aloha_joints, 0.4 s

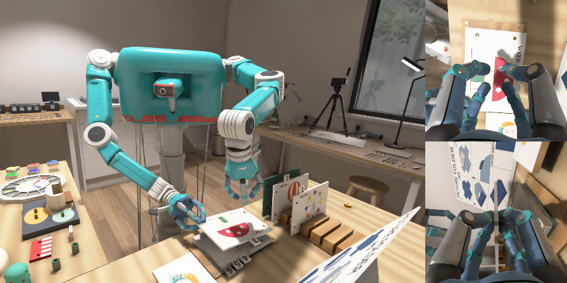R joints 37 4 -74 54 -83 -39 -9, 534 63 72, 86 51 -3, -34 52 -78, 4, tips 0 -8 122, 9 0 122, 0 9 122, -8 0 122. L joints 79 24 -84 53 87 -89 -60, 541 182 155, -14 23 -96, 26 95 19, 26, tips 0 20 123, 19 0 123, 0 -20 123, -20 0 123. Torso joints 558. Base. Camera 1086 -28 477, -94 20 -29, 19 98 5
[1.379, 0.427, -1.473, 0.930, 1.517, -1.558, -1.042, 0.21, 0.000, 0.020, 0.123, 0.019, 0.000, 0.123, 0.000, -0.020, 0.123, -0.020, 0.000, 0.123, 0.646, 0.073, -1.291, 0.936, -1.456, -0.678, -0.163, 0.03, 0.000, -0.008, 0.122, 0.009, 0.000, 0.122, 0.000, 0.009, 0.122, -0.008, 0.000, 0.122, 0.558, 0.000, 0.000, 0.000]

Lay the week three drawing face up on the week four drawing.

[1.379, 0.427, -1.473, 0.930, 1.517, -1.558, -1.042, 0.21, 0.000, 0.020, 0.123, 0.020, 0.000, 0.123, 0.000, -0.020, 0.123, -0.020, 0.000, 0.123, 0.653, 0.043, -1.320, 0.855, -1.502, -0.698, -0.080, 0.00, 0.000, 0.013, 0.107, -0.020, 0.002, 0.098, 0.000, -0.022, 0.095, 0.022, 0.002, 0.097, 0.558, 0.000, 0.000, 0.000]
